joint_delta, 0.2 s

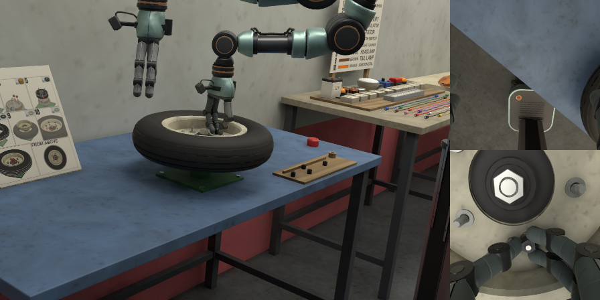R joints 12 10 73 10 -85 48, 480 -315 135, -1 0 -100, 63 -78 -1, 3, tips 0 -11 145, 12 9 146, -12 10 146. L joints 49 -15 46 -10 -96 101, 638 91 314, 0 0 -100, 0 -100 0, 126, tips 0 75 145, 12 -74 147, -12 -74 147. Torso joints 939. Base. Camera 506 1303 528, -3 -96 -27, -100 1 9

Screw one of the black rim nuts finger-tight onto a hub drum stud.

R504497495493501798497t500503499i500499499m500499500 B500500500
